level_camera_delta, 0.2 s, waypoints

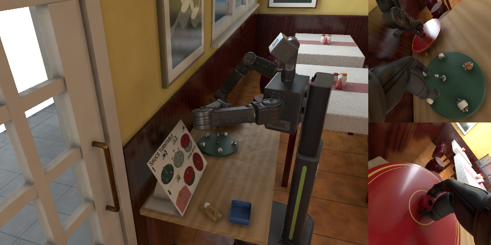R 251 938 1853, 0 100 0, 46 0 89, 31, tips 12 17 105, 20 61 105, 5 61 105, -9 36 47, -18 35 43. L 182 859 1493, -6 99 -10, -5 -10 -99, 24, tips 13 -14 104, 13 -65 105, 5 -36 63, -8 -34 55, -17 -33 50. Base. Camera 994, -1 47 88, 100 3 0

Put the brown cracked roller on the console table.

R500498500500500500485t502522494i498489497m499488496r500500500l500500500 L572543504508522493501t500500500m500500501r500500500l500500500 B500500500
